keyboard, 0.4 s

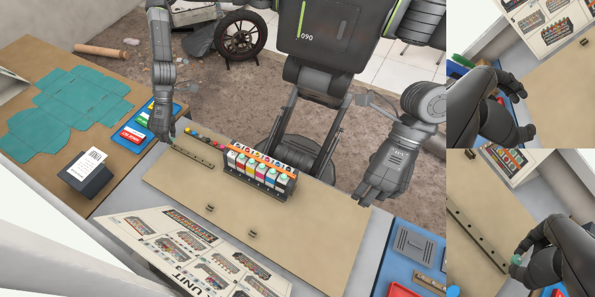R -235 702 523, 0 100 0, -25 0 -97, 4, tips 15 32 124, 16 59 126, 6 44 68, -10 40 60, -21 40 53. L 281 568 255, 0 100 0, 54 0 84, 40, tips 15 -19 124, 24 -74 125, 6 -74 125, -10 -41 66, -22 -39 59. Base. Camera 772, -7 83 56, 100 8 0

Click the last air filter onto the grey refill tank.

R> d29 r73 s13 q10 x4 index -1 0 1 middle 0 1 -2 ring 0 1 -1 little 0 1 -1 L> x1
